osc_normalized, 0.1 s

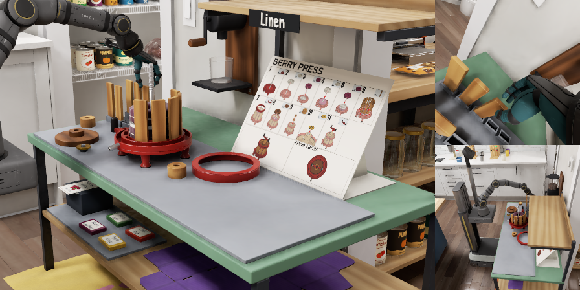R 636 139 145, -4 0 -100, 100 0 -4, 26, tips 12 20 104, 18 59 106, 3 58 105. Base. Camera -361 -1557 558, 57 76 -30, 80 -60 0

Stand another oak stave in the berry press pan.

[-0.003, 0.001, -0.014, 0.000, 0.000, 0.000, 0.59, 0.000, 0.012, 0.000, 0.000, -0.013, 0.000, 0.000, -0.012, 0.000, 0.000, 0.000, 0.000]
